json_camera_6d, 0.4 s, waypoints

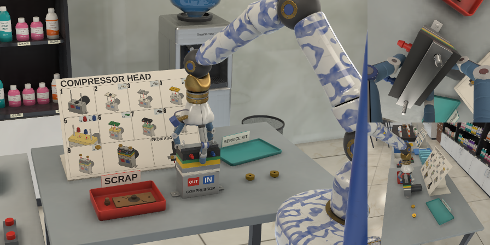R 36 80 1685, 0 93 37, -30 -35 89, 68, tips 0 -49 147, 33 20 146, -33 20 146. Base. Camera 797, 1 -93 -36
{"arm": {"position": [0.036, 0.080, 1.685], "rotation": [-0.953, 0.108, -0.282, -0.302, -0.351, 0.886], "gripper": 0.068, "thumb": [0.000, -0.049, 0.147], "index": [0.033, 0.020, 0.146], "middle": [-0.033, 0.020, 0.146]}, "base": [0.000, 0.000, 0.000]}

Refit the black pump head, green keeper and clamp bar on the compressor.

{"arm": {"position": [0.036, 0.080, 1.685], "rotation": [-0.955, 0.104, -0.277, -0.296, -0.351, 0.888], "gripper": 0.089, "thumb": [0.000, -0.055, 0.147], "index": [0.043, 0.025, 0.146], "middle": [-0.047, 0.026, 0.146]}, "base": [0.000, 0.000, 0.000]}
